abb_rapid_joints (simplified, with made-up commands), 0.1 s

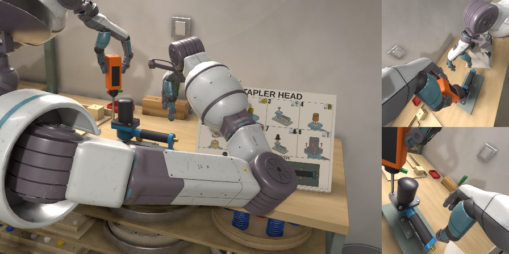R joints 104 39 -48 113 67 -85 24, 737 -66 165, 2 5 -100, 79 61 5, 75, tips 21 10 154, 34 105 155, 9 106 155. L joints 123 43 -51 121 80 -100 48, 633 85 301, -4 -1 -100, -91 42 3, 35, tips 21 -30 153, 33 -84 154, 9 -87 154. Torso joints 288. Base. Camera -325 -712 594, 82 44 -37, 49 -87 6
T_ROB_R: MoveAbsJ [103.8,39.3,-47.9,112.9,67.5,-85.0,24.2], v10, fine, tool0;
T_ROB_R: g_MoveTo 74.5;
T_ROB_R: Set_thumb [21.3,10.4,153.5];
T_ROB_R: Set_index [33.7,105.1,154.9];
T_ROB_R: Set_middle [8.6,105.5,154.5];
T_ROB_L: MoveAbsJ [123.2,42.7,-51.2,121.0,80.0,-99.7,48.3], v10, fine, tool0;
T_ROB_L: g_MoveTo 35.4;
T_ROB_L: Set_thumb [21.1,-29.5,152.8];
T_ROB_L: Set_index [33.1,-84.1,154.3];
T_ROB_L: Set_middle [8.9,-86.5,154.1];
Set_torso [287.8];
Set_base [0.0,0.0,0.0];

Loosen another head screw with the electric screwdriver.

T_ROB_R: MoveAbsJ [103.8,39.2,-47.9,112.6,67.4,-84.9,24.1], v20, fine, tool0;
T_ROB_R: g_MoveTo 74.6;
T_ROB_R: Set_thumb [21.5,10.2,153.6];
T_ROB_R: Set_index [33.7,105.4,154.9];
T_ROB_R: Set_middle [8.7,106.2,154.5];
T_ROB_L: MoveAbsJ [122.2,43.0,-51.5,121.4,79.4,-99.2,48.2], v40, fine, tool0;
T_ROB_L: g_MoveTo 20.3;
T_ROB_L: Set_thumb [25.9,-73.1,136.0];
T_ROB_L: Set_index [30.6,-61.6,146.8];
T_ROB_L: Set_middle [7.9,-64.9,146.1];
Set_base [0.0,0.2,0.0];
